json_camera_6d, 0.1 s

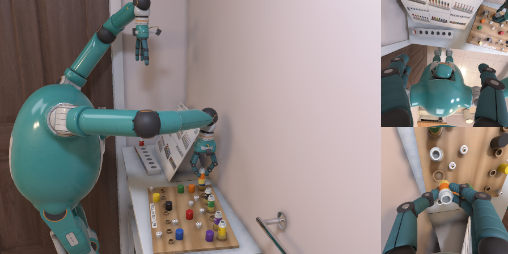R 49 183 1376, -8 95 31, -98 -2 -19, 16, tips 0 -17 145, 12 16 147, -12 16 146. L -207 -294 1485, -2 95 32, 33 31 -89, 126, tips 0 75 145, 12 -74 147, -12 -74 147. Base. Camera 723, 3 -95 -32
{"right": {"position": [0.049, 0.183, 1.376], "rotation": [0.175, 0.320, -0.931, -0.981, -0.025, -0.193], "gripper": 0.016, "thumb": [0.000, -0.017, 0.145], "index": [0.012, 0.016, 0.147], "middle": [-0.012, 0.016, 0.146]}, "left": {"position": [-0.207, -0.294, 1.485], "rotation": [0.943, -0.085, 0.322, 0.333, 0.306, -0.892], "gripper": 0.126, "thumb": [0.000, 0.075, 0.145], "index": [0.012, -0.074, 0.147], "middle": [-0.012, -0.074, 0.147]}, "base": [0.000, 0.000, 0.000]}

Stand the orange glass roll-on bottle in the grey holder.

{"right": {"position": [0.000, 0.156, 1.391], "rotation": [0.192, 0.320, -0.928, -0.977, -0.027, -0.212], "gripper": 0.001, "thumb": [0.000, -0.001, 0.138], "index": [0.012, 0.003, 0.142], "middle": [-0.012, 0.004, 0.142]}, "left": {"position": [-0.207, -0.294, 1.485], "rotation": [0.943, -0.085, 0.322, 0.333, 0.306, -0.892], "gripper": 0.126, "thumb": [0.000, 0.075, 0.145], "index": [0.012, -0.074, 0.147], "middle": [-0.012, -0.074, 0.147]}, "base": [0.000, 0.000, 0.000]}
